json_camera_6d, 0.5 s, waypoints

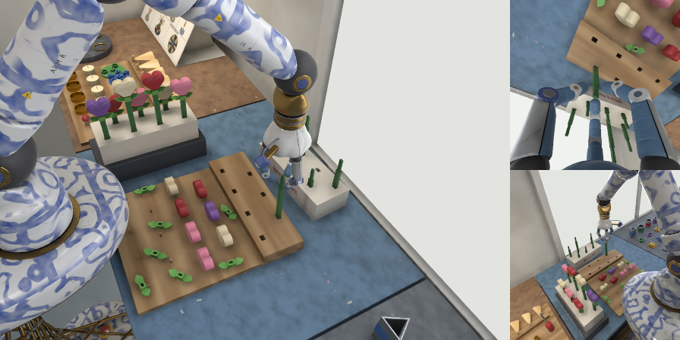R 59 15 867, -3 71 71, -44 -64 62, 24, tips 0 -20 146, 17 10 146, -17 10 146. Base. Camera 792, 4 -70 -71
{"arm": {"position": [0.059, 0.015, 0.867], "rotation": [-0.896, 0.292, -0.333, -0.442, -0.645, 0.624], "gripper": 0.024, "thumb": [0.000, -0.020, 0.146], "index": [0.017, 0.010, 0.146], "middle": [-0.017, 0.010, 0.146]}, "base": [0.000, 0.000, 0.000]}

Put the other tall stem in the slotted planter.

{"arm": {"position": [0.058, 0.036, 0.888], "rotation": [-0.897, 0.293, -0.332, -0.442, -0.645, 0.624], "gripper": 0.016, "thumb": [0.000, -0.018, 0.146], "index": [0.013, 0.008, 0.145], "middle": [-0.013, 0.008, 0.145]}, "base": [0.000, 0.000, 0.000]}
